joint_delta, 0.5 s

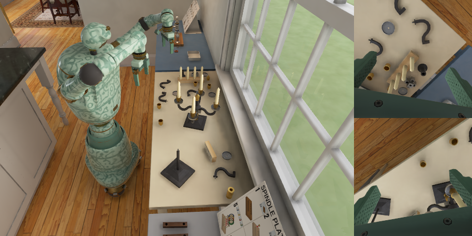R joints 140 20 -94 96 -91 118 -143, 409 -50 357, 0 0 -100, 0 100 0, 110. L joints 151 72 -111 107 -125 146 23, 396 395 323, -1 -1 -100, -71 70 0, 110. Torso joints 269. Base. Camera 908 -987 1023, -22 70 -68, 95 31 0

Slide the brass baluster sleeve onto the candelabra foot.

R499500499499500500499500 L498499500499501498501500 B517490515
